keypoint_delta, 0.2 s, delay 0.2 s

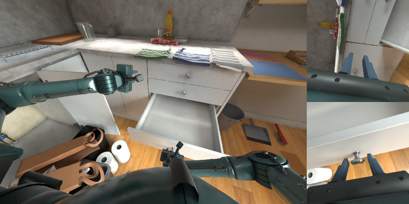R 113 624 251, 20 75 62, 95 1 -32, 50. L -93 247 474, 29 34 90, -11 94 -32, 26. Base. Head 12 42. Camera 1142, 0 67 74, 100 0 0

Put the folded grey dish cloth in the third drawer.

R501482499507501497493501502 L500500500 B500500500 E501500
